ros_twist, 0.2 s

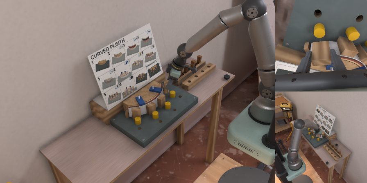R 501 193 970, 31 22 -93, -59 81 0, 43. Base. Camera -337 1166 1958, 58 -52 -63, -71 -70 -7

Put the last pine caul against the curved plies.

twist: {linear: {x: 0.006, y: 0.001, z: -0.071}, angular: {x: 0.03, y: -0.02, z: 0.00}}
gripper: {position: 0.033}
cmd_vel: {linear: {x: 0.000, y: 0.000}, angular: {z: 0.00}}
